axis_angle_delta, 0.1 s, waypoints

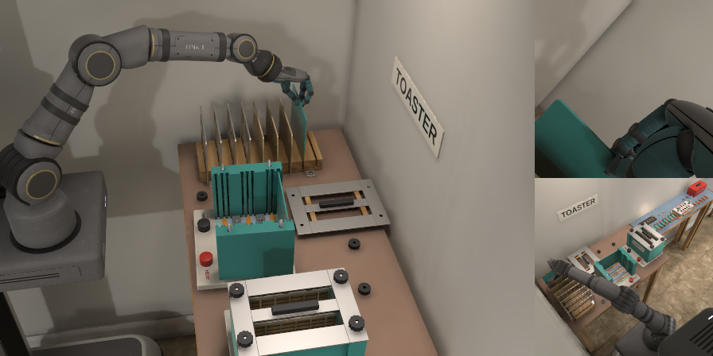R 658 202 172, 20 1 -98, 98 0 20, 0, tips 13 35 103, 18 43 106, 3 44 104. Base. Camera 367 -1020 1009, 13 75 -65, 99 -17 0

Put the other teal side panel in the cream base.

position: -0.3 -0.5 7.3; rotation: -0.53 0.61 0.59 0.7; thumb: 0.8 4.1 -3.2; index: -0.4 -3.1 -2.1; middle: 0.1 -1.3 -0.8
base: 0.0 0.0 0.0
